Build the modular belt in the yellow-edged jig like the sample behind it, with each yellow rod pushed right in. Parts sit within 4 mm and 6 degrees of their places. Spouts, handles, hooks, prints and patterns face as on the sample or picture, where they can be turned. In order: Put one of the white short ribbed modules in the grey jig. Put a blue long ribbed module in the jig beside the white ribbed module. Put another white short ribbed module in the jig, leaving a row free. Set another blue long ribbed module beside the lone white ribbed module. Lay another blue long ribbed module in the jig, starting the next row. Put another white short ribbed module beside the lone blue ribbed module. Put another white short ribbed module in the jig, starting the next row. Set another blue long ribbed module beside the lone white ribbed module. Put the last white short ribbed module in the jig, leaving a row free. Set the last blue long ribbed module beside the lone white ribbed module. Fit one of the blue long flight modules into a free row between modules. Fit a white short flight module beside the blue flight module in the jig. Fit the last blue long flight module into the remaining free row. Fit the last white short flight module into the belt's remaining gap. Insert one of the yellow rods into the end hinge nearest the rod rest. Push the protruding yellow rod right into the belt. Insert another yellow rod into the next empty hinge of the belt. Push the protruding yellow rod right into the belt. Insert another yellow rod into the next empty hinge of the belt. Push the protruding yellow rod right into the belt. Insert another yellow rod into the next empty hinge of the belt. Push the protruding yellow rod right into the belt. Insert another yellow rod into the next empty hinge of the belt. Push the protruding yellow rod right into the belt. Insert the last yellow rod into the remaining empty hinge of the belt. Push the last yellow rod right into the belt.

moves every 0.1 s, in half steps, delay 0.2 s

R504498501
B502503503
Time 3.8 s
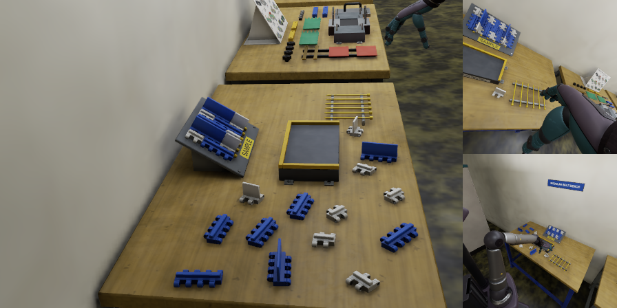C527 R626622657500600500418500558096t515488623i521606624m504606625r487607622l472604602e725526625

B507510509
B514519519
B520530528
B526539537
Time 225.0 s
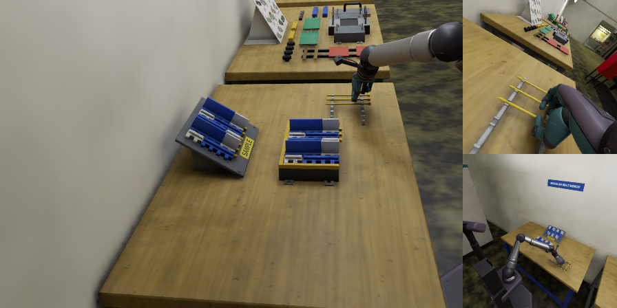C527 R595683698483598509520495598005t518532607i518562608m506543574r490540566l479539559e633604589

hold
R502500500
R500508502
R500518502
R500524502
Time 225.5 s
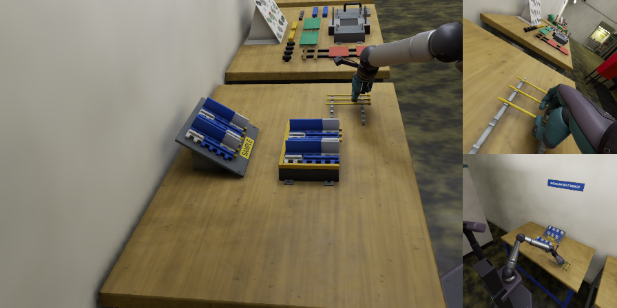C527 R595683698484598509520495598005t518532607i518562608m506543574r490540566l479539559e633604589

R502524500
R502518500
R502512500
R502506500
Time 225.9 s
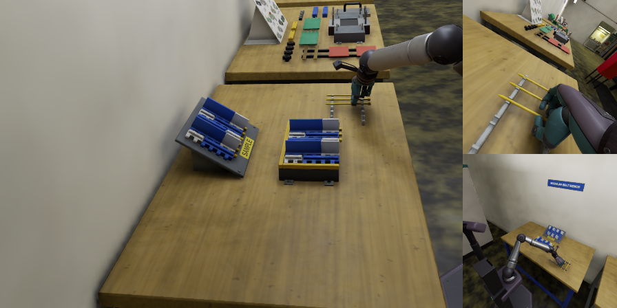C527 R595687698483598509520495598005t518532607i518562608m506543574r490540566l479539559e632605589

hold
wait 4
R500498498
hold
hold
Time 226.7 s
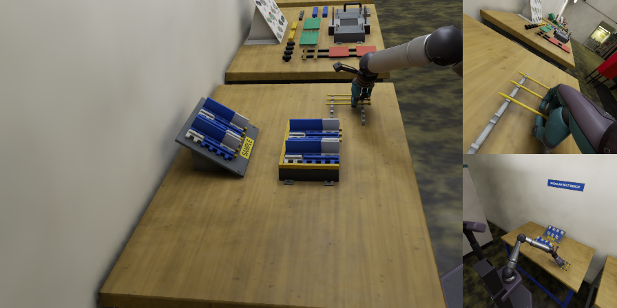C527 R595688698483598509520495598005t518532607i518562608m506543574r490540566l479539559e631606590

hold
Rt500505500i501495500
hold
Ri501495500
Ri500495500
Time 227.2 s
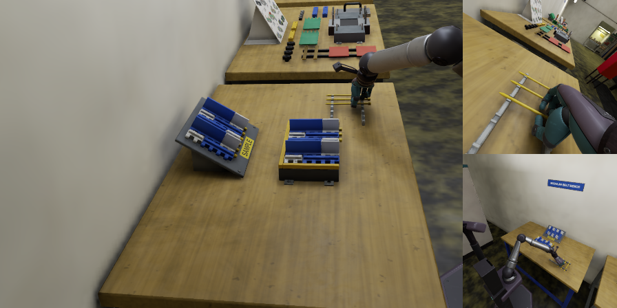C527 R595688698484598509520495598000t518536607i519558608m506543574r490540566l479539559e631606589

Rt500496500i500495500
Ri500495500
Rt500500499i500499499r500500499
Rt500503498i500499498m500500497r500500497l500500498
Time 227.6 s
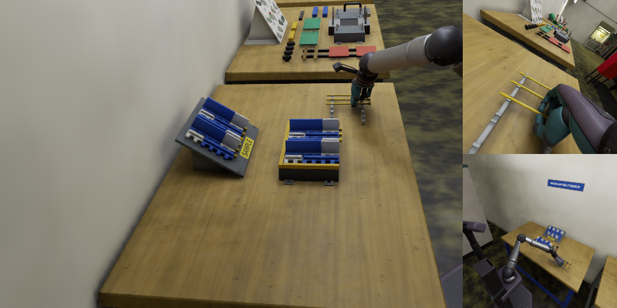C527 R595688698483598509520495598000t518534607i519553608m506543574r490540566l479539559e631606589

Rt500504498i500498498
Rm500500497r500500497l500500497
R502498500t500502500m500500497r500500497
R502490500m500500497l501501498
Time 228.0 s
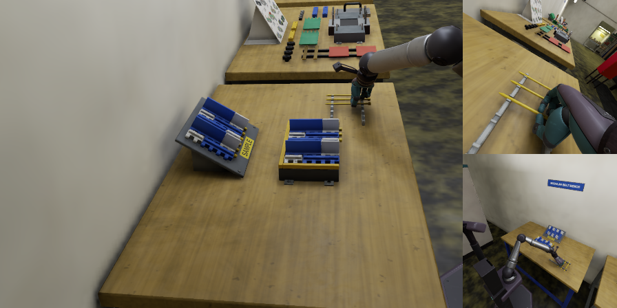C527 R595688698483598509520495598000t518536605i519553607m506543571r490540563l479539557e631606589

R504480497m500500497r500501498l501501498
R508472483498500502500l500501498
R513470461496500501500t500502499m500501498r500501498
R521474434492500503500i500497499
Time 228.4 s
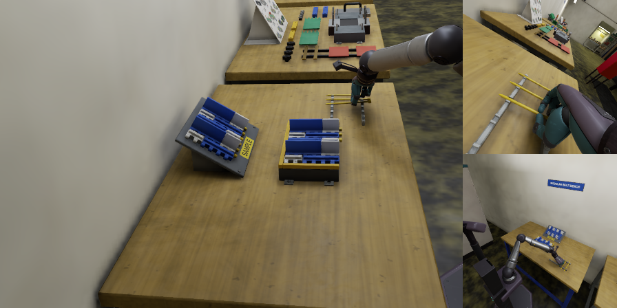C527 R595685697483598509520495598000t518537606i519553607m507543568r490541561l479540555e633604588

R526480411490500503500
R528486389487500504500
R528490377485500504500e561466421
R525494372485500504500
